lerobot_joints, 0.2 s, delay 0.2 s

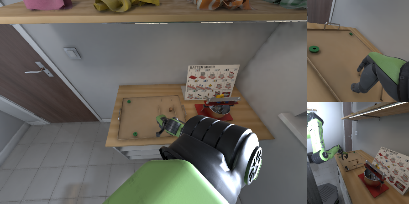R joints -34 31 129 -63 44, 307 -284 59, 0 0 -100, 94 -33 0, 26, tips 15 18 124, 15 75 125, 7 43 74, -10 40 66. Torso joints 792. Base. Head -41 53. Camera 106 -49 739, 46 -40 -80, -65 -76 0
{"j1.pos": -34.1, "j2.pos": 30.6, "j3.pos": 129.3, "j4.pos": -62.8, "j5.pos": 44.2, "grip.pos": 27, "thumb_x.pos": 15.1, "thumb_y.pos": 18.2, "thumb_z.pos": 124.1, "index_x.pos": 15.5, "index_y.pos": 75.5, "index_z.pos": 125.2, "middle_x.pos": 6.5, "middle_y.pos": 43.2, "middle_z.pos": 74.1, "ring_x.pos": -9.9, "ring_y.pos": 40.2, "ring_z.pos": 66.0, "t1.pos": 791.8, "forward.pos": 0.0, "left.pos": 0.0, "turn_left.pos": 0.0, "pan.pos": -40.8, "tilt.pos": 52.7}

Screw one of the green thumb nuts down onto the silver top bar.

{"j1.pos": -34.2, "j2.pos": 30.5, "j3.pos": 129.3, "j4.pos": -62.7, "j5.pos": 44.2, "grip.pos": 27, "thumb_x.pos": 15.0, "thumb_y.pos": 18.3, "thumb_z.pos": 124.1, "index_x.pos": 15.5, "index_y.pos": 75.7, "index_z.pos": 125.2, "middle_x.pos": 6.6, "middle_y.pos": 43.2, "middle_z.pos": 74.2, "ring_x.pos": -9.9, "ring_y.pos": 40.4, "ring_z.pos": 66.6, "t1.pos": 791.8, "forward.pos": 0.0, "left.pos": 0.0, "turn_left.pos": 13.3, "pan.pos": -40.8, "tilt.pos": 52.7}
